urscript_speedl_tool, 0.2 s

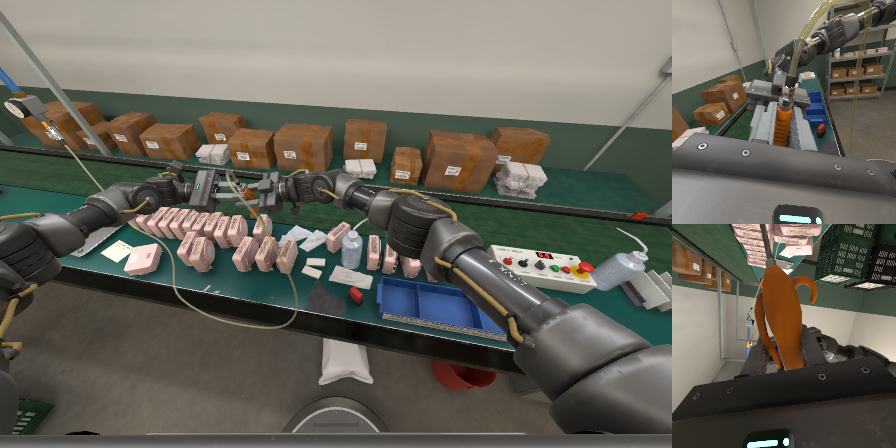R -272 415 512, -97 23 8, 1 35 -94, 41. L -259 380 492, 100 1 -1, -1 38 -93, 21. Base. Head 0 46. Camera 738, 0 72 70, 100 0 0

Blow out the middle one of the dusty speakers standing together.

speedl(in_tool([0.000, -0.002, -0.001, 0.00, 0.00, 0.00]), a=5) # right
rq_move(75) # right
speedl(in_tool([0.002, -0.002, 0.001, 0.00, 0.00, 0.00]), a=5) # left
rq_move(238) # left
set_base([0.000, 0.000, 0.00])
set_head([0.00, 0.00])
